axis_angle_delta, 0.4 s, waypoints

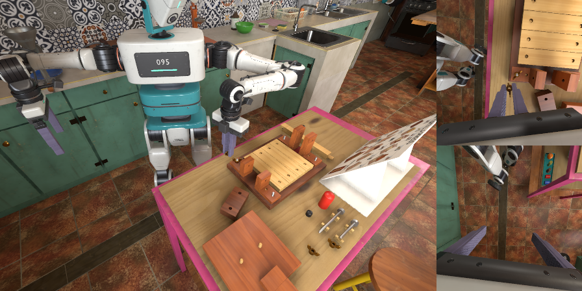R 340 -390 174, 0 0 -100, 92 40 0, 128. L 398 230 110, 1 0 -100, 73 69 1, 16. Base. Camera 970 121 678, -73 9 -68, 11 99 1

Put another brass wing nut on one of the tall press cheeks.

right position: 0.0 0.0 0.0; rotation: -0.94 -0.33 0.01 0.1
left position: -4.1 9.1 0.2; rotation: 0.01 0.01 1.00 32.5; gripper: 0.0
base: 0.0 0.0 0.0
